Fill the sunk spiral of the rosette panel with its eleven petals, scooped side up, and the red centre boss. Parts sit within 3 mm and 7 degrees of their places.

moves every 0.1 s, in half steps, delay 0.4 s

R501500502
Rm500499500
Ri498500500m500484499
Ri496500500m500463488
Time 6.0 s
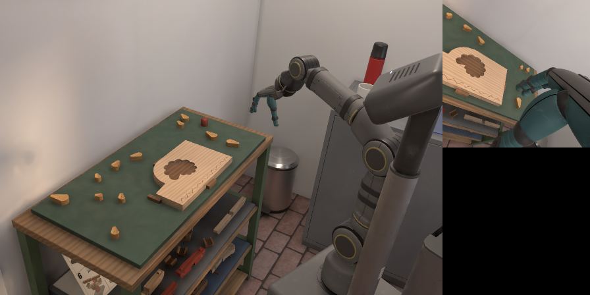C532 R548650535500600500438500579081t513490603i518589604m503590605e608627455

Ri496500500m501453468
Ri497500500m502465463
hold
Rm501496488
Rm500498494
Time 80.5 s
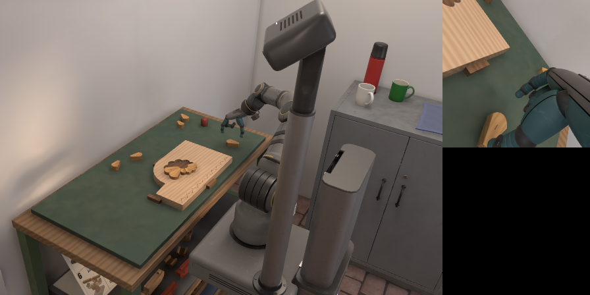C532 R533715622499600500406500533044t512500604i512578605m505536562e573652541

R497512499
R497524499
R497536499
R497540499499500498500
R497540499
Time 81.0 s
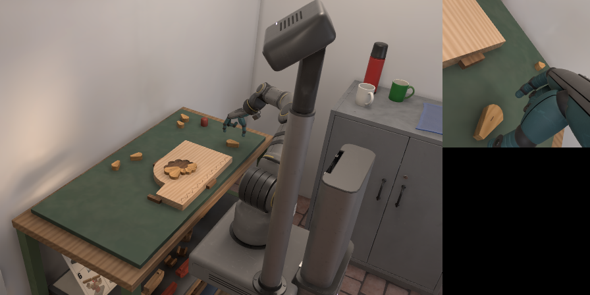C532 R534715623500600500406500534044t512500604i512578605m505536562e573653541

R497540499t500503500i500497500
R498534501t500505500i500495500
R498526501t500505500i500495500
R498516501t500505500i500495500
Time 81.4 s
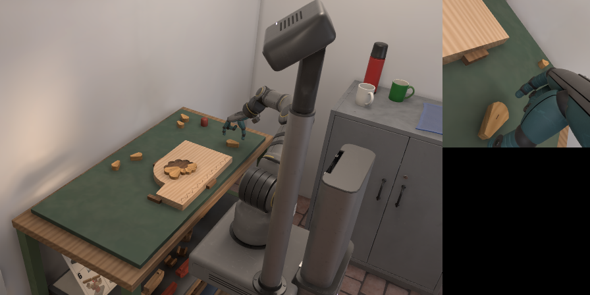C532 R534720623500600500406500534044t512500604i512578605m505536562e574655542

Rt500504500i500495500
Rt500504500i500495500
Rt500504500i500495500
Rt501501500i501497500
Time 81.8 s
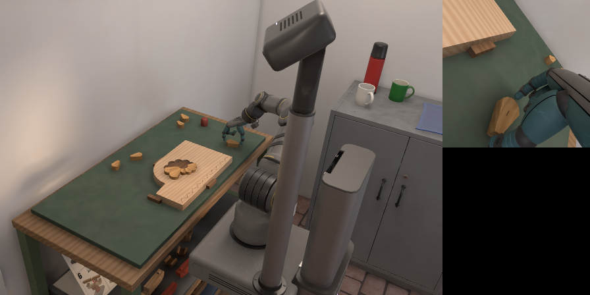C532 R534725623500600500406500534038t512505604i512573605m505536562e574657543

Rt501505500i501493500m500500499
R500500500t501510500i501489499m500500497
hold
Rt500512499i501488499m500500497
Rt500512499m500500497
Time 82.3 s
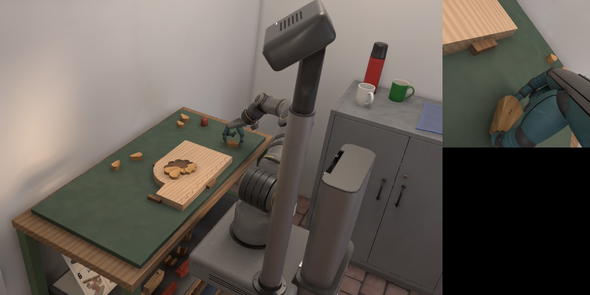C532 R534726623500600500406500534033t513507604i513569605m505536562e574657543

Rt500511499i501489499
R497492499t500510499i501490499m500500497
R497482499t500509499
R497466499t500508499i500491499m500500498
R497452499m500500498
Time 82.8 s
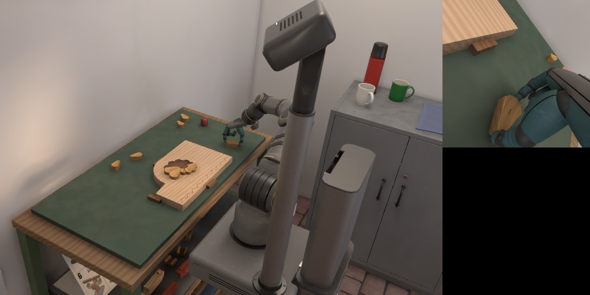C532 R534726623500600500406500534031t513508605i513568605m505537558e574657543

R491444493i501492499m500501498
R481442483500498500500t501508500
R461448465500494500500
R442458448500492500500
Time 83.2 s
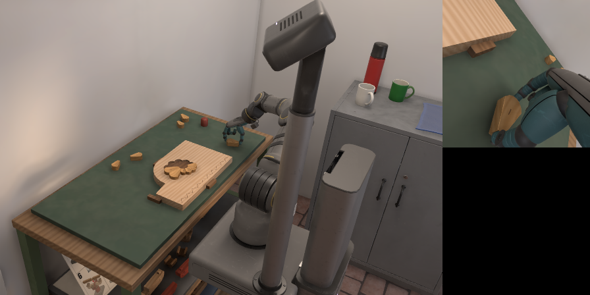C532 R534723623500600500406500535032t512508604i512568605m505537555e574656542

R422474430500488500500e490446467
R407486416500486500500i500493500e487446466
R398494409500484500500e484448468
R396498406498484501500e481454472
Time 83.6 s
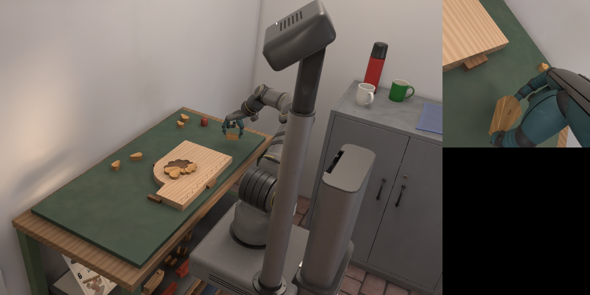C532 R529714619500600500405500533033t513507604i513568605m505538553e574650539

R395500404498484501500m500500501
R395500404498484501500
R394500402500484500500
R395502404500484500500
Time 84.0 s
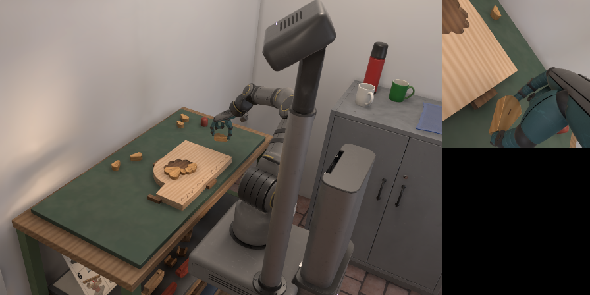C532 R515712606500600501403500525033t513508604i513568606m505538553e571642534

R395506404499484498500
R396510406498484501500
R403512411498484501500
R413512419500486500500
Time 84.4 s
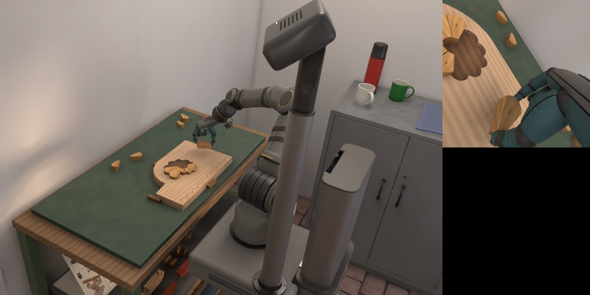C532 R498712591500600500401500517032t513508604i513568606m505538554e567636531

R433510437500490500500
R450508455500492500500
R471504475
hold
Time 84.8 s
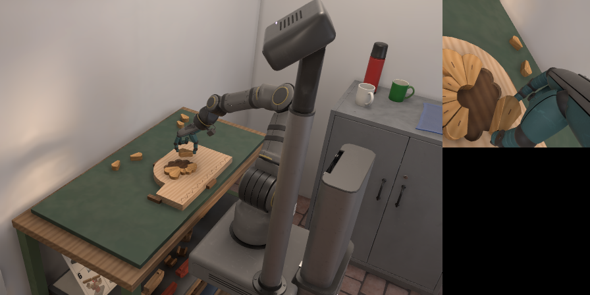C532 R483714577500600500400500509032t513508604i513568606m505538554e562634530

hold
R497500499
hold
hold
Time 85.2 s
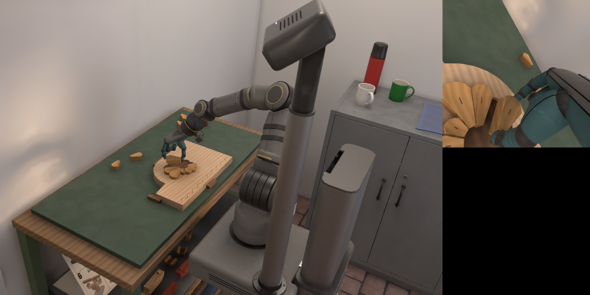C532 R477715572501600500400501506032t513508604i513568606m505538554e559633531

R500504500
R501508502500502500500
R500514500e496500500
R500516500e495502503
R500518500e496504505
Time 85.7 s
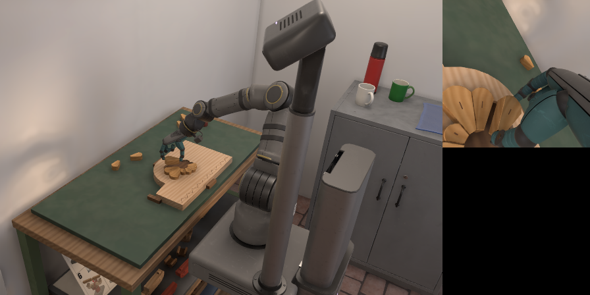C532 R477715571500600500400500506032t513508604i513568606m505538554e559633531

R500518500e499504505
R500518500
R499518498
R497516499
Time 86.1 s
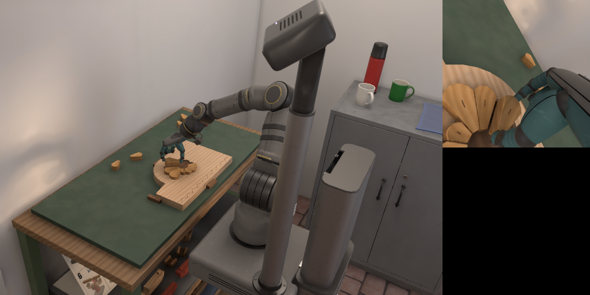C532 R477718571500600500400500506032t513508604i513568606m505538554e558633531

R495514499
R492510498
R492508498
hold
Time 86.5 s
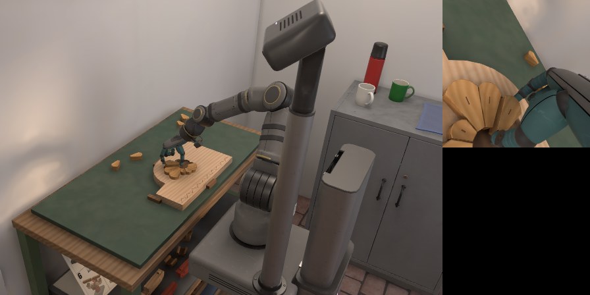C532 R477721571500600500400500506032t513508604i513568606m505538554e558634532

hold
hold
R498500501498500501500t500506500i501494500
Rt500502500i500498500
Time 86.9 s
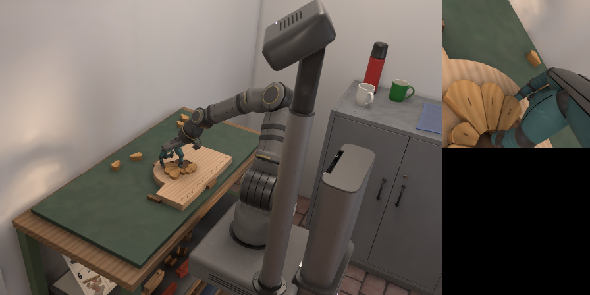C532 R476722571500600500400500506032t513508604i513568606m505538554e557635533

Rt500499500i500501500
R500500500500500500500t500499500
R500498500t500498500i500502500
R500496500t500498500i500503500
R500486500t500495500i500506500m500500501
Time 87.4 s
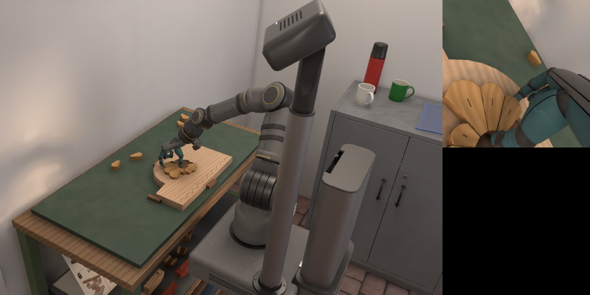C532 R476722571500600499400500506035t513506604i513569606m505538554e557635534

R498476501t500497500m500499504
R494466506500504500500m500500505
R489460513500508500500i500502500m500500505
R479462528500518500500m500500504
R470466541500526500500
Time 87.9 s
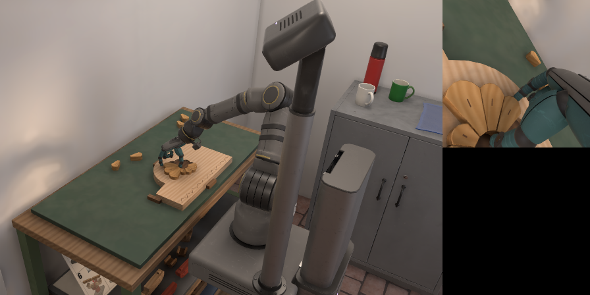C532 R476720571500600500400500506041t512503604i512575606m505537556e557635533

R461476556500536500500m500500502
R452482565500542500500m500500501
R447490573502546499500
R444494575503548501500
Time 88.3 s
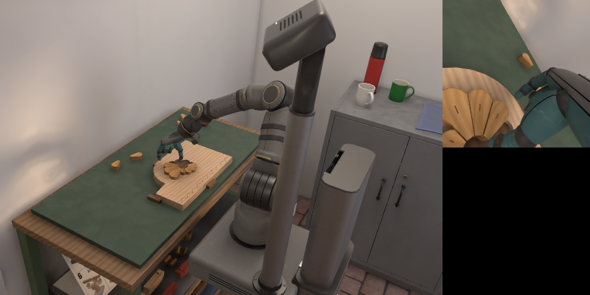C532 R474715574500600500401500514042t513502604i512577606m505537561e555632531

R444496575503550501500e429514514
R444498575503550501500e433520516
R444500575501550502500e433528521
R444502575503550501500e432534522
